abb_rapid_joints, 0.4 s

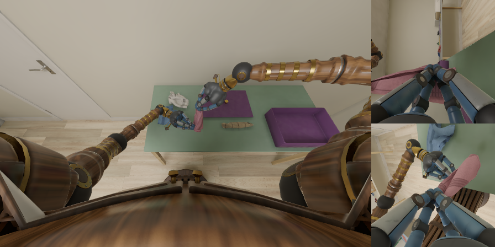R joints 57 94 -109 127 99 -40 -162, 532 -78 1194, 0 57 -82, -74 -55 -38, 2, tips 0 -7 182, 10 2 184, -3 15 183, -8 3 183. L joints 38 34 -84 61 126 -91 -66, 495 -47 988, -52 -85 0, -61 37 -71, 0, tips 0 10 183, 9 0 183, -2 -7 182, -12 3 181. Torso joints 561. Base. Head 0 62. Camera 102 -2 1786, 46 0 -89, 0 -100 0
T_ROB_R: MoveAbsJ [56.9,94.1,-108.8,126.8,98.8,-40.4,-161.7], vmax, fine, tool0;
T_ROB_R: g_MoveTo 1.8;
T_ROB_R: Set_thumb [0.0,-6.6,181.7];
T_ROB_R: Set_index [10.5,1.9,183.7];
T_ROB_R: Set_middle [-3.1,14.8,182.9];
T_ROB_R: Set_ring [-8.5,2.6,182.8];
T_ROB_L: MoveAbsJ [38.0,33.7,-84.3,60.9,125.9,-90.8,-65.9], vmax, fine, tool0;
T_ROB_L: g_MoveTo 0.0;
T_ROB_L: Set_thumb [0.0,9.8,182.9];
T_ROB_L: Set_index [8.7,0.1,183.0];
T_ROB_L: Set_middle [-2.4,-6.7,182.2];
T_ROB_L: Set_ring [-11.9,3.1,181.0];
Set_torso [561.1];
Set_base [0.0,0.0,0.0];
Set_head [0.0,62.1];

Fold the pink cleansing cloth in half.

T_ROB_R: g_MoveTo 0.0;
T_ROB_R: Set_thumb [0.0,20.0,164.5];
T_ROB_R: Set_index [-31.0,0.0,157.3];
T_ROB_R: Set_middle [0.3,-23.8,156.1];
T_ROB_R: Set_ring [31.6,0.2,156.5];
T_ROB_L: MoveAbsJ [38.8,35.0,-83.1,60.0,126.1,-93.4,-65.6], vmax, fine, tool0;
T_ROB_L: Set_thumb [0.0,-19.2,165.0];
T_ROB_L: Set_index [-30.7,0.2,157.6];
T_ROB_L: Set_middle [0.4,31.7,157.3];
T_ROB_L: Set_ring [22.7,0.0,156.7];
Set_base [0.0,0.1,0.0];
Set_head [0.1,62.1];
